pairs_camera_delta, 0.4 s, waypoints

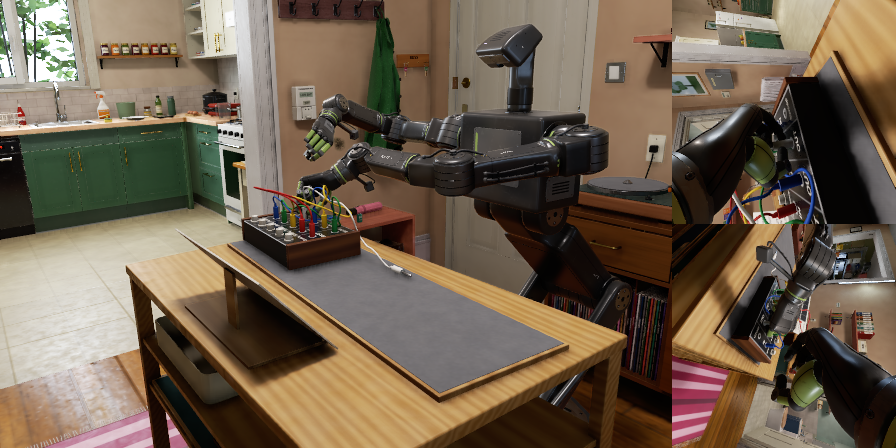R -85 -187 1618, -65 76 -3, 31 22 -93, 13, tips 17 27 106, 17 67 108, 6 44 74, -10 40 66, -21 39 59. L -88 -22 1463, -44 84 -33, 77 16 -61, 2, tips 14 -35 105, 18 -58 108, 6 -45 63, -10 -43 56, -22 -42 51. Base. Camera 450, -3 -96 -27

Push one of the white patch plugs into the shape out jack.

R: position x=-2 y=+1 z=+0 rotation rx=+0.0 ry=+0.0 rz=-0.1 grip=+1 thumb thumb_x=+0 thumb_y=+0 thumb_z=+0 index index_x=+0 index_y=+0 index_z=+0 middle middle_x=+0 middle_y=+0 middle_z=+0 ring ring_x=+0 ring_y=+0 ring_z=+0 little little_x=+1 little_y=+0 little_z=+0 | L: position x=-2 y=+7 z=-1 rotation rx=-0.2 ry=-0.1 rz=-0.9 grip=-2 thumb thumb_x=+6 thumb_y=-17 thumb_z=-9 index index_x=+4 index_y=+18 index_z=-11 middle middle_x=+0 middle_y=+1 middle_z=+1 ring ring_x=+0 ring_y=+0 ring_z=+0 little little_x=+0 little_y=+0 little_z=+0 | base forward=+0 left=+0 turn_left=+0.0
